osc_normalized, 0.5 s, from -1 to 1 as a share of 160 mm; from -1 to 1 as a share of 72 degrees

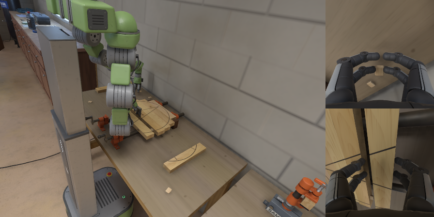R 280 3 89, 29 1 -96, -96 -1 -29, 66, tips 18 -41 147, 18 41 147, -18 41 146, -18 -40 146. L 572 413 37, 0 0 -100, 68 74 0, 5, tips 18 13 127, 18 -8 126, -18 -16 130, -18 16 130. Base. Camera -280 -864 807, 59 62 -52, 77 -63 13

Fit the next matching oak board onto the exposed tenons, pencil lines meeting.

[0.121, 0.001, -0.001, 0.000, 0.000, 0.000, -0.03, 0.000, 0.000, 0.000, 0.000, 0.000, 0.000, 0.000, 0.000, 0.000, 0.000, 0.000, 0.000, -0.003, -0.002, 0.032, 0.000, -0.001, 0.003, 0.81, 0.000, 0.010, 0.018, 0.000, -0.044, 0.027, 0.000, -0.044, 0.031, 0.000, 0.047, 0.031, 0.000, 0.000, 0.000]
